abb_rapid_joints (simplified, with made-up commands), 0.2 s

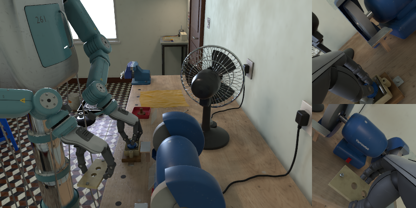R joints 3 55 -44 112 6 -52 64, 355 -297 136, 0 0 -100, 100 -5 0, 49, tips 15 13 125, 21 76 126, 5 77 125. L joints 32 1 -89 69 -10 -72 101, 378 -32 67, 9 -2 -100, -98 -16 -8, 2, tips 16 -37 124, 22 -51 125, 4 -56 125. Torso joints 596. Base. Camera 616 -815 577, -16 90 -41, 99 17 -2
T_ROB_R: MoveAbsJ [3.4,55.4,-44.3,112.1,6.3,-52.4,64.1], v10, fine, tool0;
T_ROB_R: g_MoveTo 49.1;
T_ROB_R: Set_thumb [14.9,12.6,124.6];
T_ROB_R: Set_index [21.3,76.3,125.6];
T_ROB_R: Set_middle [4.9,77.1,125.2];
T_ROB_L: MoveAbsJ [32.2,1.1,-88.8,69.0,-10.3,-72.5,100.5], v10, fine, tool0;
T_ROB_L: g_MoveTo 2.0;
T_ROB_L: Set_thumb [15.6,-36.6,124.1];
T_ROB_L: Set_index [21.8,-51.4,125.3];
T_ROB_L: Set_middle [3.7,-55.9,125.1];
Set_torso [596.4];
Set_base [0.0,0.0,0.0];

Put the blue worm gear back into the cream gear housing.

T_ROB_R: g_MoveTo 34.5;
T_ROB_R: Set_thumb [16.4,31.8,122.3];
T_ROB_R: Set_index [21.5,65.2,123.8];
T_ROB_R: Set_middle [4.3,70.4,124.2];
T_ROB_L: MoveAbsJ [31.6,0.4,-89.0,66.4,-11.0,-70.6,101.4], v60, fine, tool0;
T_ROB_L: g_MoveTo 0.0;
T_ROB_L: Set_thumb [17.2,-48.4,120.5];
T_ROB_L: Set_index [20.9,-45.7,123.6];
T_ROB_L: Set_middle [4.1,-50.4,122.5];
Set_base [0.0,0.1,0.0];
